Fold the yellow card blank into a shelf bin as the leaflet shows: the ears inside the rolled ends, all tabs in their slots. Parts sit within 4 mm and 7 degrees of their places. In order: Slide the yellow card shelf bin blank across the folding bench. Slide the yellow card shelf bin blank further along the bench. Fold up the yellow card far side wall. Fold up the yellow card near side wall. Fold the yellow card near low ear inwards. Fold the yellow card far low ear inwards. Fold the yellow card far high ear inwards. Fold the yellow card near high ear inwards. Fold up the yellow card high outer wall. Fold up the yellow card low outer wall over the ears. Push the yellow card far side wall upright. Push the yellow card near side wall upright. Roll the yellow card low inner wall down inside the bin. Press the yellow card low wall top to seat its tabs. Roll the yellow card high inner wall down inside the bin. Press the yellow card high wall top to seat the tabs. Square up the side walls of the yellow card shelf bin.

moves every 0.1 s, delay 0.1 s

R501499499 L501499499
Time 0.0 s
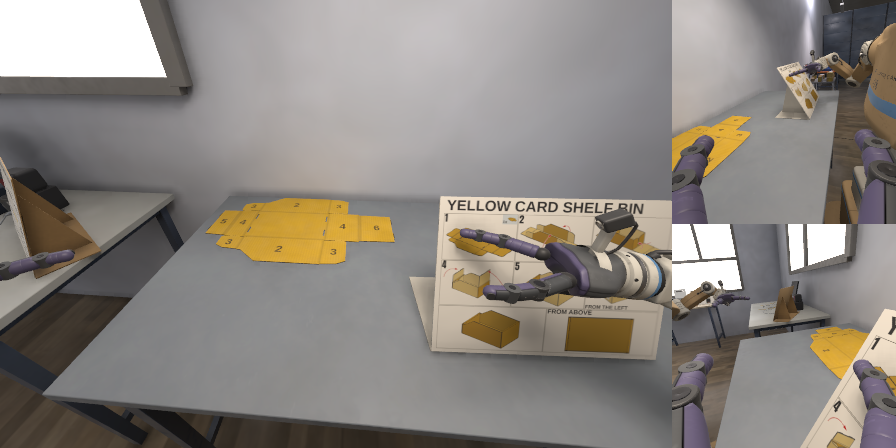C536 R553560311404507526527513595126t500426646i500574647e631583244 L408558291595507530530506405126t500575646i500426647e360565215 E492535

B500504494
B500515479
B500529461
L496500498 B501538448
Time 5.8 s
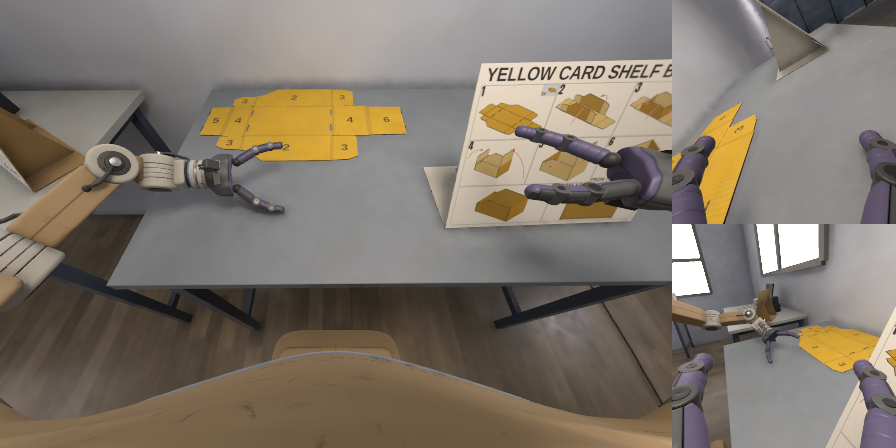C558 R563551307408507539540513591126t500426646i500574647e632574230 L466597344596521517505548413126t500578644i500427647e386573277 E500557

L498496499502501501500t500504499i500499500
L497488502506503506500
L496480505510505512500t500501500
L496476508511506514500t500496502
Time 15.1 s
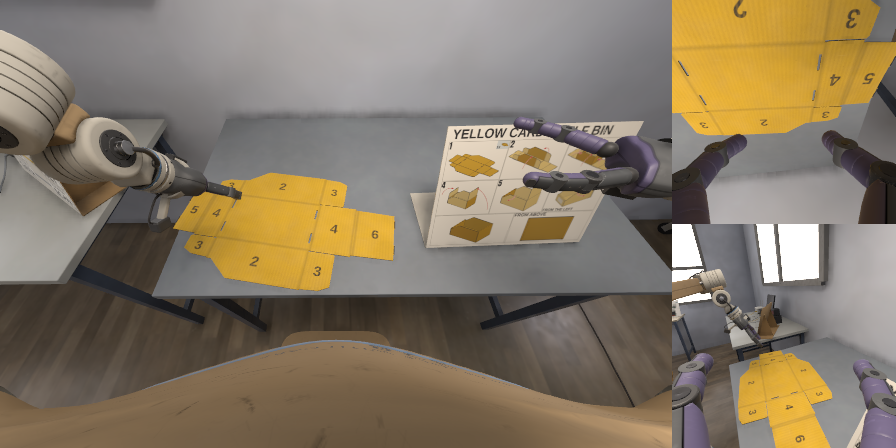C558 R563550310408507539540513591126t500426646i500574647e631575235 L436594329507587549401499515070t500544646i500457647e381526286 E500557

R499478499e500479501 L499479499e500482500
R499478499e500479502 L499478499e500481500
R500478499e500479501 L499478499e500480500
R500480498e499480501 L500480499e500482500
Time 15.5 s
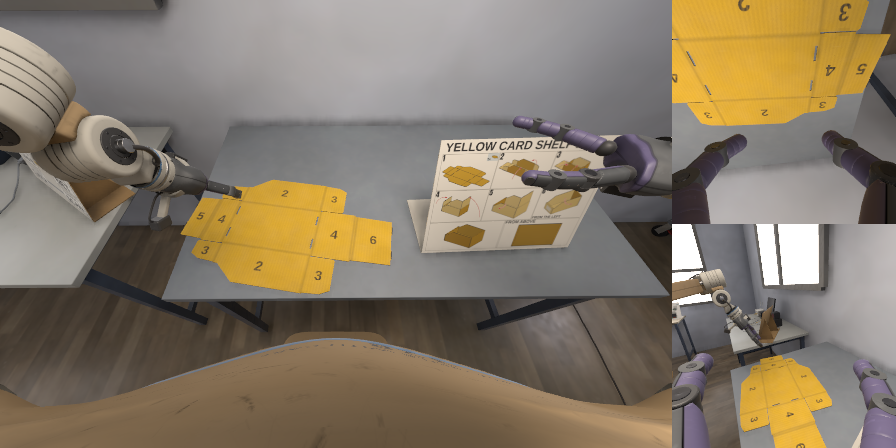C558 R563550311408507539540513591126t500426646i500574647e631575236 L436594329507587549401499515070t500544646i500457647e381527286 E500557

R499482498e498481500 L500483499e500483500
R499486499e499484500 L500487499e500487500
Re500491500 Le500493500
L499497498
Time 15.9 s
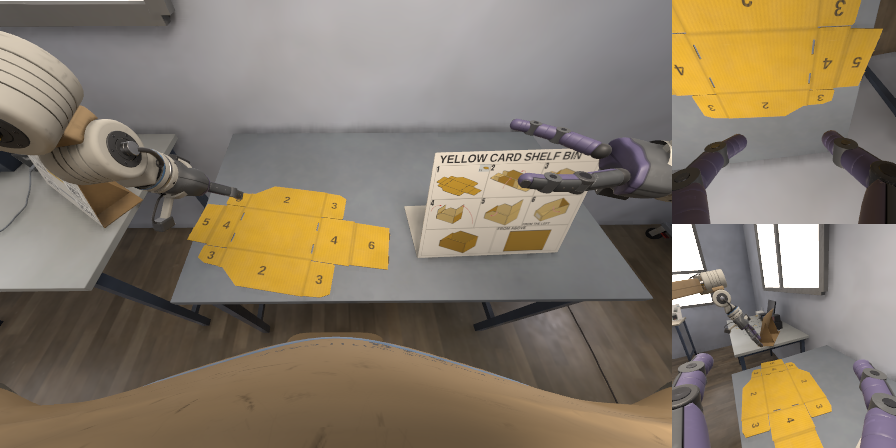C558 R563552311408507539540513591126t500426646i500574647e630576236 L436596330507587549401499515070t500544646i500457647e381529287 E500557

hold
hold
R499497498
hold
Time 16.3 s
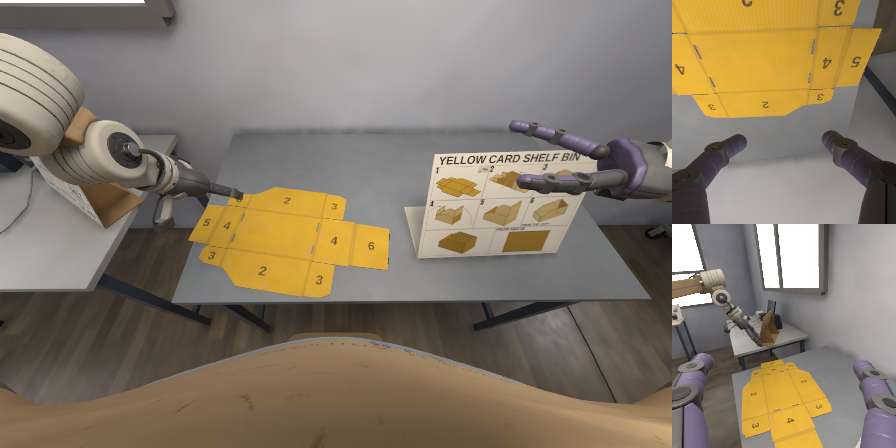C558 R563552311408507539540513591126t500426646i500574647e630576236 L436596330507587549401499515070t500544646i500457647e381528287 E500557

B499504500
B497514501
B495526501
B492538500
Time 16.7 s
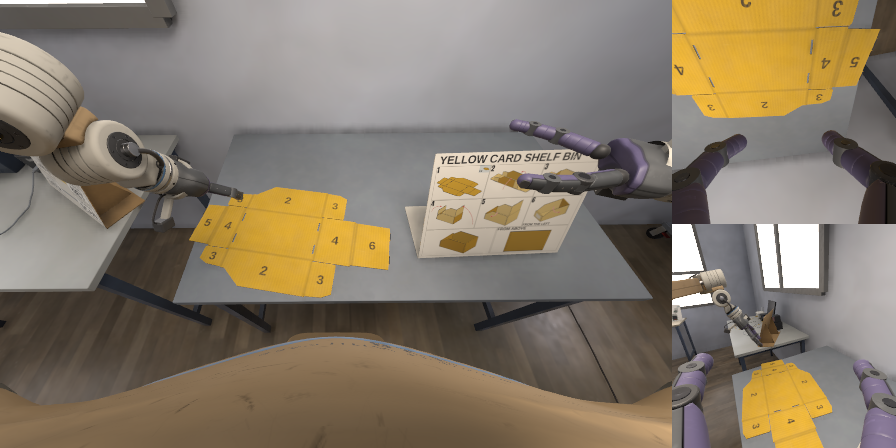C558 R563552311408507539540513591126t500426646i500574647e629576236 L435595330506587549401499515070t500544646i500457647e379528286 E500557

B490547500
B489554500
B489558500
L501499500 B488559500
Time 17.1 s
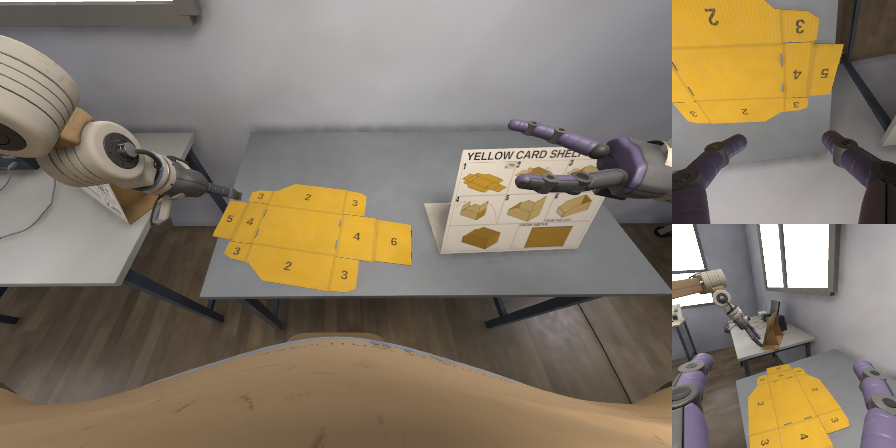C558 R562551311408507539540513591126t500426646i500574647e630576236 L435596329507587549401499515070t500544646i500457647e380529286 E500557

B488557500
B489551501
B491545501
B493534500
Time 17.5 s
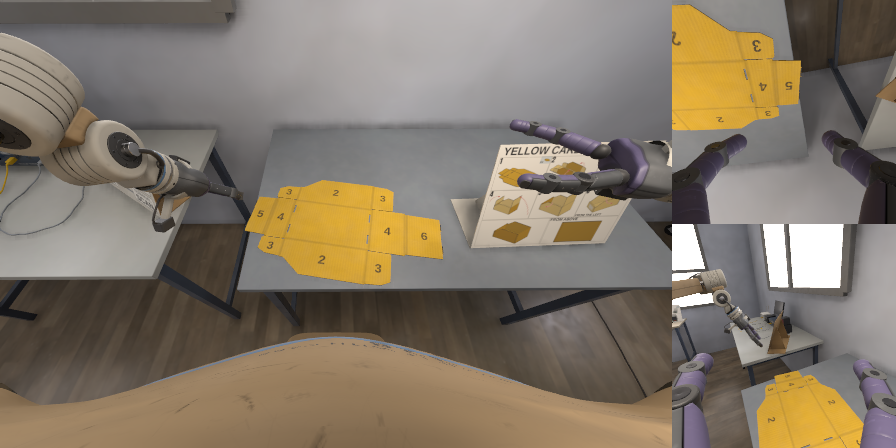C558 R563551311408507539540513591126t500426646i500574647e631576236 L436596330507587549401499515070t500544646i500457647e382528287 E500557

B495523500
hold
hold
hold
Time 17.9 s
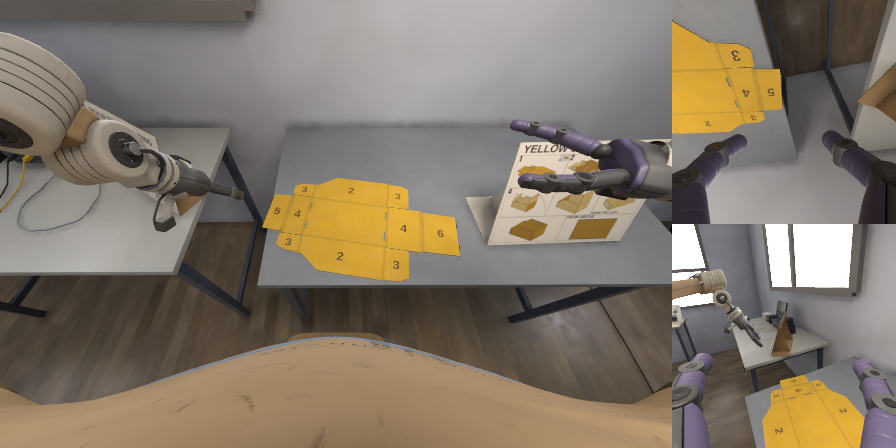C558 R564551311408507539540513591126t500426646i500574647e632576236 L436596330507587549401499515070t500544646i500457647e383528287 E500557

hold
hold
hold
Rt500495498i500505498
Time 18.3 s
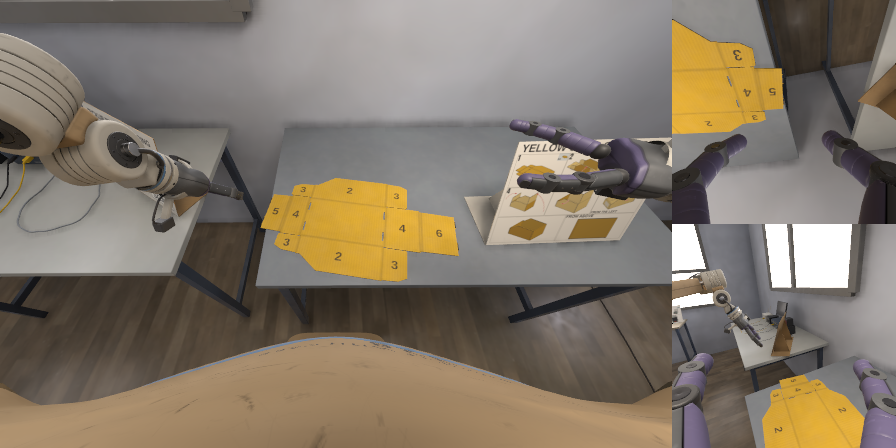C558 R563552311408507539540513591126t500426646i500574647e630576236 L436596330507587549401499515070t500544646i500457647e381528287 E500557

R500499499t500486492i500515493
Rt500479485i500523486
Rt500478483i500523484
Rt500486488
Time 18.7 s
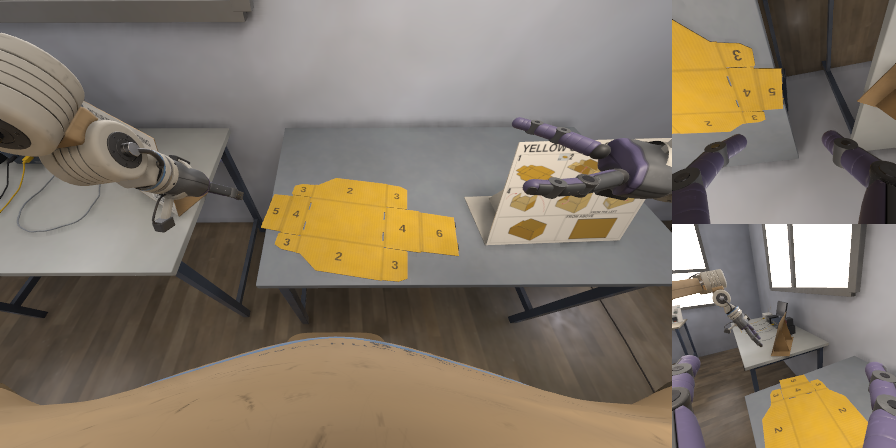C558 R563552311408507539540513591126t500412638i500587640e630576236 L436596330507587549401499515070t500544646i500457647e381528287 E500557

Rt500494494
hold
hold
R495508518507503497500t500506505i500494504 L503513513502498500500e508502507
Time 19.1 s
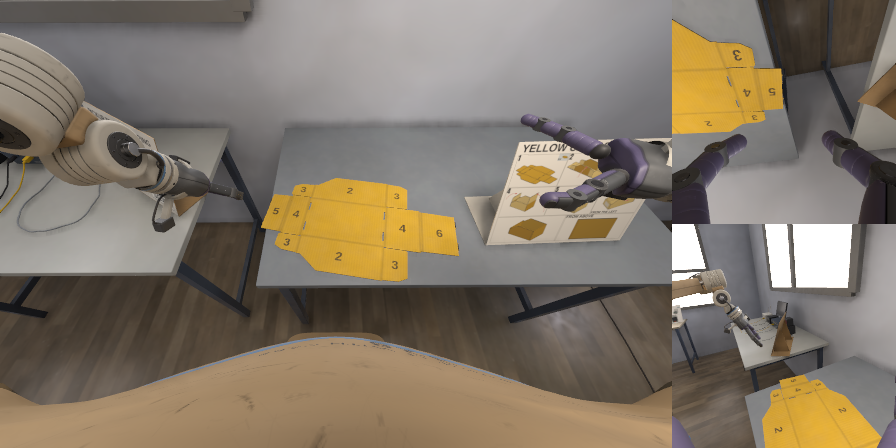C558 R563552311408507539540513591126t500399626i500602629e630576236 L436596330507587549401499515070t500544646i500457647e381528287 E500557

R490519537514505494500t500512510i500487508 L506527528503496501500e515506513
R486526545517505491500t500512510i500487508 L506534537504496502500
R483528541516505489500t500512509i500489507 L506534536505496502500
R480529534514504487500t500512508i500488508 L507533534505496501500
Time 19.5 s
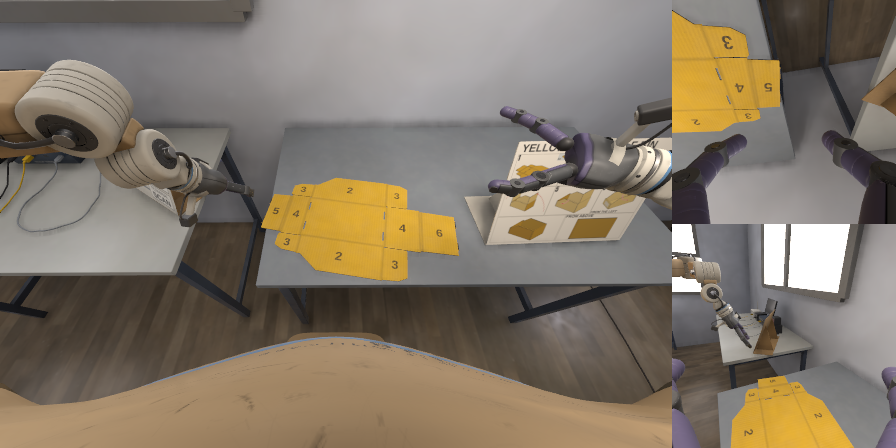C558 R560558324411507544544496590126t500409635i500591636e629576242 L438605340503585552401497511070t500544646i500457647e386531291 E500557

R478530528513503485500t500511507i500488508 L507533533505495501500
R478530523512502483500t500510506i500488507 L506532534505495501500
R479530520511500482500t500508503i500487504 L506533535505496501500
R479530517510499482500t500507502i500488502 L507534535505496501500e526524509
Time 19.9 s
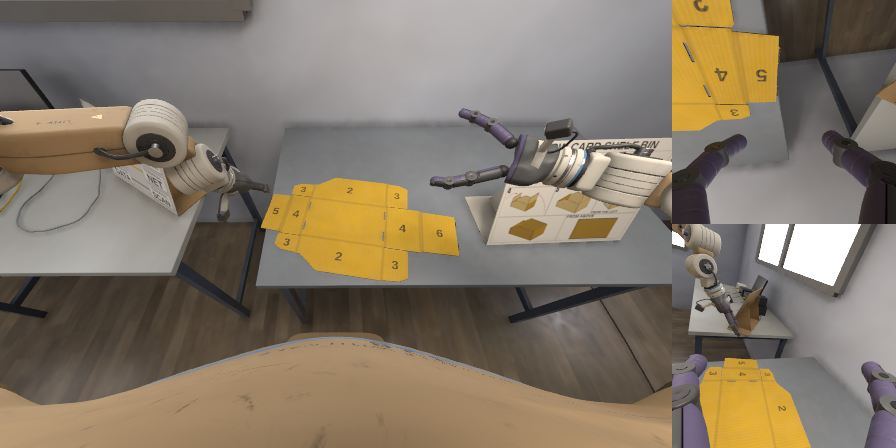C558 R552571337415516550544470585126t500423644i500578644e625579252 L441619354498582557400494504070t500544646i500457647e395542296 E500557

R480530513509498482500t500506501i500487501 L507533535505496501500e531522509
R482529510509497482500t500505500i500488500 L507533534506496501500e535523508
R485528508508496482500t500506500i500488500 L507533534506496501500
R486527506508496482500t500509500i500489500 L507534535505495501500
